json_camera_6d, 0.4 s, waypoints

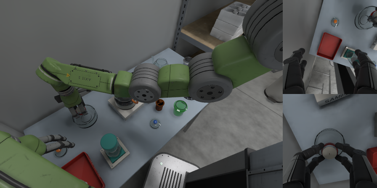R -291 74 657, -1 59 81, 45 73 -52, 28, tips 19 -22 147, 18 22 147, -18 21 147, -18 -22 146. L -270 202 393, -1 58 81, 50 -70 51, 126, tips 18 74 147, 18 -74 147, -18 -74 147, -18 74 147. Base. Camera 675, 1 -58 -81
{"right": {"position": [-0.291, 0.074, 0.657], "rotation": [0.891, -0.362, 0.275, 0.454, 0.725, -0.518], "gripper": 0.028, "thumb": [0.019, -0.022, 0.147], "index": [0.018, 0.022, 0.147], "middle": [-0.018, 0.021, 0.147], "ring": [-0.018, -0.022, 0.146]}, "left": {"position": [-0.270, 0.202, 0.393], "rotation": [-0.866, -0.412, 0.283, 0.500, -0.700, 0.510], "gripper": 0.126, "thumb": [0.018, 0.074, 0.147], "index": [0.018, -0.074, 0.147], "middle": [-0.018, -0.074, 0.147], "ring": [-0.018, 0.074, 0.147]}, "base": [0.000, 0.000, 0.000]}

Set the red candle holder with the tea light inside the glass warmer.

{"right": {"position": [-0.291, 0.097, 0.689], "rotation": [0.891, -0.362, 0.275, 0.454, 0.725, -0.517], "gripper": 0.013, "thumb": [0.019, -0.017, 0.145], "index": [0.018, 0.016, 0.145], "middle": [-0.018, 0.013, 0.144], "ring": [-0.018, -0.016, 0.145]}, "left": {"position": [-0.270, 0.202, 0.393], "rotation": [-0.866, -0.412, 0.282, 0.500, -0.700, 0.511], "gripper": 0.126, "thumb": [0.018, 0.074, 0.147], "index": [0.018, -0.074, 0.147], "middle": [-0.018, -0.074, 0.147], "ring": [-0.018, 0.074, 0.147]}, "base": [0.000, 0.000, 0.000]}
